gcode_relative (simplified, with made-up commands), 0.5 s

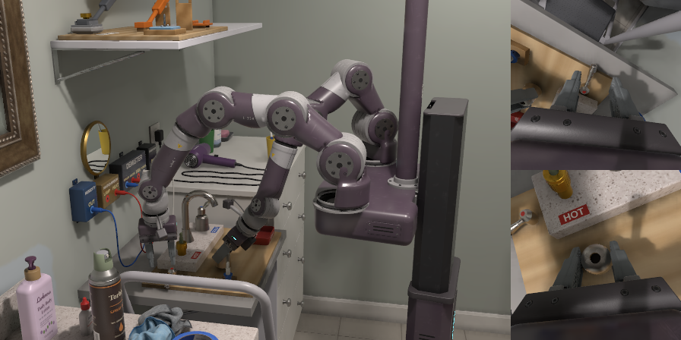R 454 22 51, 63 -4 -77, -5 -100 1, 44. L 533 224 109, 3 -16 -99, 88 47 -5, 46. Base. Camera -241 1446 782, 36 -89 -29, -93 -38 -1

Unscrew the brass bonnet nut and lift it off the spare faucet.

T1 G91 G1 X0.6 Y-0.3 Z-6.1 A-0.3 B0.1 C0.2 S61.6
T2 G91 G1 X0.2 Y0.8 Z-0.8 A7.7 B-1.9 C-54.5 S45.5
